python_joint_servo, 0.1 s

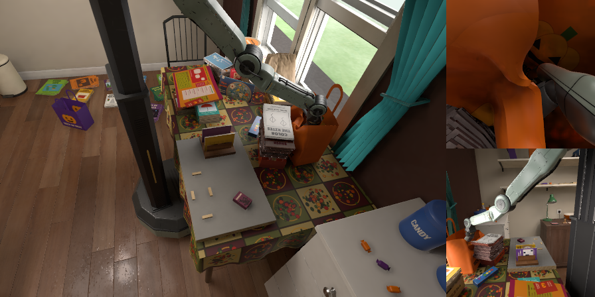R joints 38 42 31 6 -62 -30, 579 -365 830, -41 8 -91, 89 -18 -42, 67, tips 20 13 149, 31 99 150, 8 99 150, -14 48 80. Torso joints 789. Base. Camera -168 -863 1655, 34 56 -75, 89 -44 8
arm.servo_j([0.671, 0.728, 0.545, 0.110, -1.086, -0.515])
arm.gripper.move(0.067)
arm.move_thumb(0.020, 0.013, 0.149)
arm.move_index(0.031, 0.099, 0.150)
arm.move_middle(0.008, 0.099, 0.150)
arm.move_ring(-0.014, 0.048, 0.080)
torso.move(0.789)
base.move(0.000, 0.000, 0.000)

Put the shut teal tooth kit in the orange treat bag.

arm.servo_j([0.670, 0.728, 0.547, 0.110, -1.087, -0.515])
arm.move_index(0.031, 0.100, 0.150)
base.move(0.000, 0.000, -0.001)
